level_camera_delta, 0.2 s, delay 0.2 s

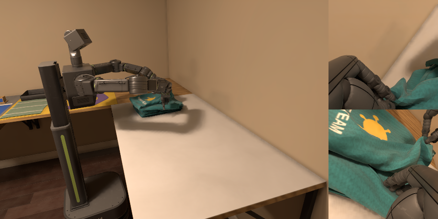R -26 525 1390, -1 100 0, -3 0 100, 81, tips 12 -10 103, 18 89 104, 3 90 105, -10 90 102, -23 85 87. L -16 454 1560, 33 94 -6, -92 34 18, 0, tips 12 -30 103, 18 -39 104, 3 -37 104, -10 -38 103, -23 -40 92. Base. Camera 601, -2 37 93, 100 5 0

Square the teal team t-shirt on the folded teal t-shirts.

R500503500t500500500i500500500m500500500r500499500l499502499 L500500500t504472486i497516491m502507496r500500500l500500500
